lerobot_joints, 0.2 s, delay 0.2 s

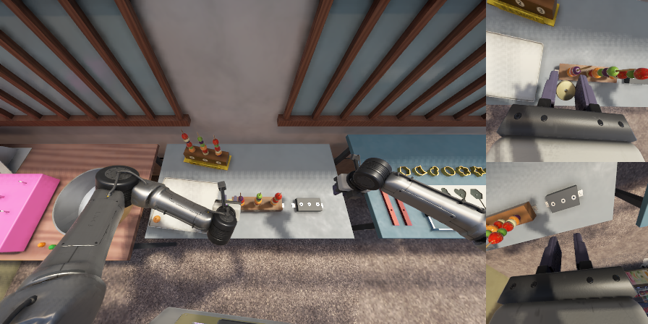R joints 69 66 -94 111 73 -72 48, 436 -354 318, 0 0 -100, 0 -100 0, 24. L joints 58 28 -109 128 10 -96 -72, 358 72 286, 62 1 -78, 2 -100 1, 31. Torso joints 552. Base. Head 6 64. Camera 221 6 940, 43 4 -90, 10 -99 0
{"right_j1.pos": 69.1, "right_j2.pos": 65.7, "right_j3.pos": -94.3, "right_j4.pos": 110.9, "right_j5.pos": 72.9, "right_j6.pos": -71.6, "right_j7.pos": 48.3, "right_grip.pos": 26, "left_j1.pos": 57.6, "left_j2.pos": 28.1, "left_j3.pos": -108.6, "left_j4.pos": 128.3, "left_j5.pos": 9.8, "left_j6.pos": -96.2, "left_j7.pos": -71.5, "left_grip.pos": 33, "t1.pos": 551.9, "forward.pos": 0.0, "left.pos": 0.0, "turn_left.pos": 0.0, "pan.pos": 5.8, "tilt.pos": 64.3}

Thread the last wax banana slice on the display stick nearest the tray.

{"right_j1.pos": 69.1, "right_j2.pos": 65.7, "right_j3.pos": -94.3, "right_j4.pos": 110.9, "right_j5.pos": 73.0, "right_j6.pos": -71.6, "right_j7.pos": 48.3, "right_grip.pos": 26, "left_j1.pos": 58.5, "left_j2.pos": 22.2, "left_j3.pos": -105.3, "left_j4.pos": 127.4, "left_j5.pos": 13.8, "left_j6.pos": -100.9, "left_j7.pos": -72.0, "left_grip.pos": 28, "t1.pos": 551.9, "forward.pos": 0.0, "left.pos": -0.1, "turn_left.pos": 0.0, "pan.pos": 5.9, "tilt.pos": 64.3}
